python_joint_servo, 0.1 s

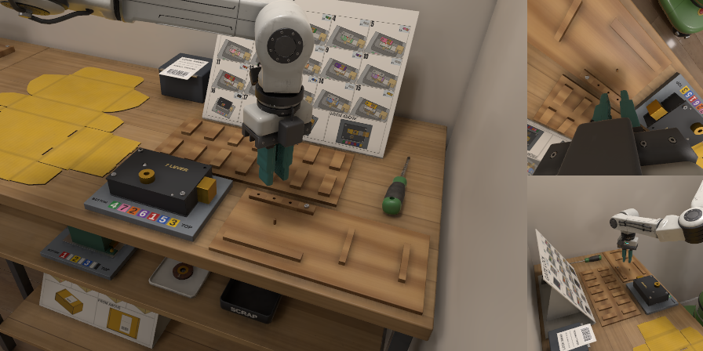R joints -47 63 107 104 -60 -82 60, 693 -90 944, 0 0 -100, -83 56 1, 19. Torso joints 608. Base. Camera 155 -299 1368, 74 31 -60, 41 -91 4
arm.servo_j([-0.814, 1.107, 1.866, 1.821, -1.047, -1.434, 1.047])
arm.gripper.move(0.019)
torso.move(0.608)
base.move(0.000, 0.000, 0.000)

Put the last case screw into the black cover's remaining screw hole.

arm.servo_j([-0.725, 1.019, 1.751, 1.736, -0.992, -1.506, 0.663])
